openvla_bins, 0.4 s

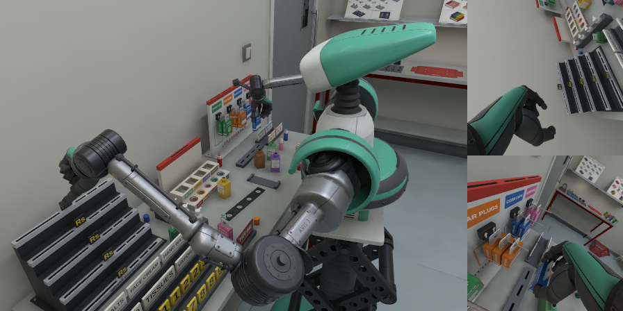R 105 -180 1604, -12 82 57, 49 -45 75, 47, tips 15 14 124, 21 75 126, 4 76 126, -12 69 122, -28 71 109. L -339 80 723, -67 66 34, 6 50 -86, 24, tips 15 -20 124, 15 -74 126, 6 -43 74, -10 -40 66, -22 -39 59. Base. Camera 1675, -3 -86 -51

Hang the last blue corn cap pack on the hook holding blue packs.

153 93 183 128 133 131 86 128 128 128 128 128 128 128 128 128 128 128 128 128 128 128 128 128 128 128 128 128 64 128 128 128 128 128 128 128 128 128 128 128 128 128 128 128 128 128 128
